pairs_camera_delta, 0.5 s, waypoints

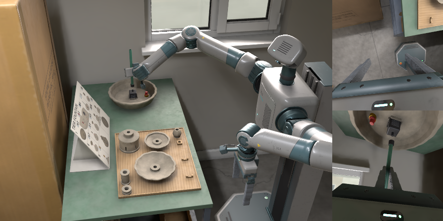R -203 -239 2252, -28 -15 95, -95 18 -25, 13. L 285 297 1460, 0 81 58, -12 -58 81, 128. Base. Camera 1321, 0 -82 -58

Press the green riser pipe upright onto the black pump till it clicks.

R: position x=-2 y=+8 z=+8 rotation rx=+0.1 ry=-0.1 rz=+0.0 grip=-13 | L: position x=+0 y=+1 z=-1 rotation rx=-0.1 ry=+0.0 rz=-0.1 | base forward=+0 left=+0 turn_left=+0.0
